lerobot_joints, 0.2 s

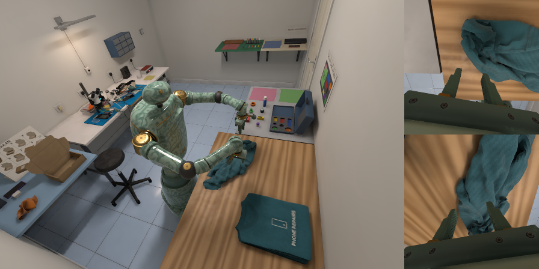R joints 87 17 -78 73 -124 100 116, 562 -33 950, -2 26 -96, -100 5 3, 59. L joints 77 40 -62 92 122 -132 82, 530 238 962, 0 1 -100, -21 -98 -1, 40. Torso joints 310. Base. Camera 742 -780 1884, -35 66 -67, 93 35 -14
{"right_j1.pos": 86.8, "right_j2.pos": 16.8, "right_j3.pos": -78.3, "right_j4.pos": 72.7, "right_j5.pos": -123.7, "right_j6.pos": 99.5, "right_j7.pos": 116.3, "right_grip.pos": 53, "left_j1.pos": 77.0, "left_j2.pos": 39.6, "left_j3.pos": -62.2, "left_j4.pos": 91.9, "left_j5.pos": 121.7, "left_j6.pos": -131.7, "left_j7.pos": 82.4, "left_grip.pos": 37, "t1.pos": 310.3, "forward.pos": 0.0, "left.pos": 0.0, "turn_left.pos": 0.0}

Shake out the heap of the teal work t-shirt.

{"right_j1.pos": 86.3, "right_j2.pos": 15.9, "right_j3.pos": -78.3, "right_j4.pos": 71.8, "right_j5.pos": -123.9, "right_j6.pos": 98.7, "right_j7.pos": 116.6, "right_grip.pos": 52, "left_j1.pos": 77.5, "left_j2.pos": 40.2, "left_j3.pos": -63.3, "left_j4.pos": 92.6, "left_j5.pos": 121.7, "left_j6.pos": -130.4, "left_j7.pos": 90.1, "left_grip.pos": 37, "t1.pos": 310.4, "forward.pos": -0.2, "left.pos": 0.1, "turn_left.pos": 0.0}
